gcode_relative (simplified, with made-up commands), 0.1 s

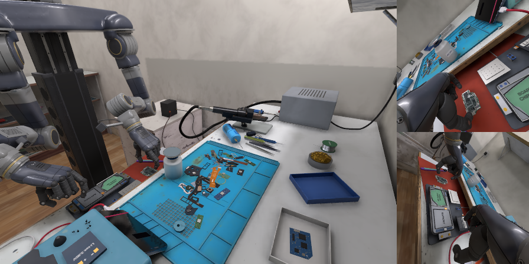R 360 -256 762, 20 1 -98, 66 74 14, 42, tips 15 7 117, 15 85 119, 7 43 74, -10 40 66, -21 39 59. L 389 -1 733, -1 0 -100, -100 -3 1, 41, tips 15 -8 118, 15 -86 119, 6 -43 74, -10 -40 66, -21 -39 59. Base. Camera 881 -358 1149, -52 73 -45, 82 57 -4

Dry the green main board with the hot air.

T1 G91 G1 X0.0 Y0.0 Z0.0 A0.0 B0.0 C0.0 S41.4
T2 G91 G1 X-0.1 Y0.7 Z-0.4 A0.0 B0.0 C0.0 S42.0
